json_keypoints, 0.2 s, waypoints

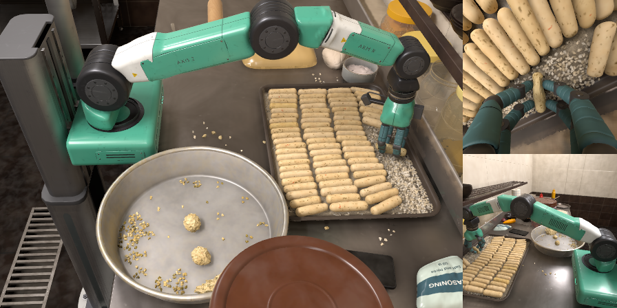R 749 -61 27, 10 -7 -99, 54 84 0, 14, tips 18 -18 147, 18 12 148, -18 17 147, -18 -17 147. Camera 300 -850 784, 4 71 -70, 100 -4 1
{"arm": {"points": [737.0, -53.4, 146.2, 740.3, -75.8, 27.1, 758.5, -47.1, 27.1], "thumb": [18.4, -17.6, 146.9], "index": [18.4, 12.3, 147.9], "middle": [-18.4, 17.2, 147.0], "ring": [-18.4, -17.2, 147.0]}}

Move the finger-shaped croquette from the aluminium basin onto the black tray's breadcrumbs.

{"arm": {"points": [734.9, -53.2, 168.5, 733.6, -82.5, 49.5, 761.3, -40.3, 49.5], "thumb": [18.4, -23.3, 146.9], "index": [18.4, 23.4, 146.9], "middle": [-18.4, 22.8, 147.0], "ring": [-18.4, -22.9, 147.0]}}
